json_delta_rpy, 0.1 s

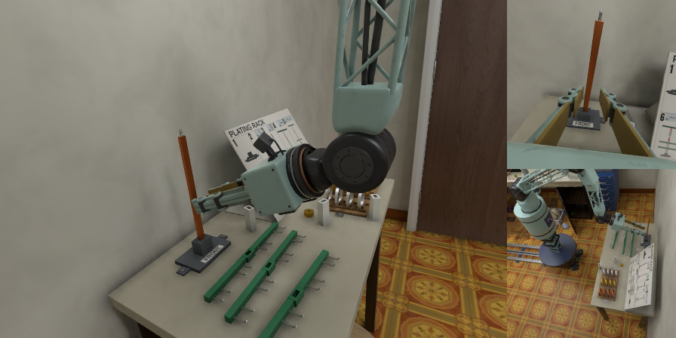R 1011 -91 155, 93 -2 -37, -2 -100 2, 42. Camera 622 302 404, 53 -78 -33, -84 -53 -10

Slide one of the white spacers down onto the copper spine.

{"arm": {"position": {"x": -1.4, "y": -16.3, "z": -5.4}, "rotation": {"roll": -1.7, "pitch": 4.2, "yaw": -3.6}, "grip": 0.22}}
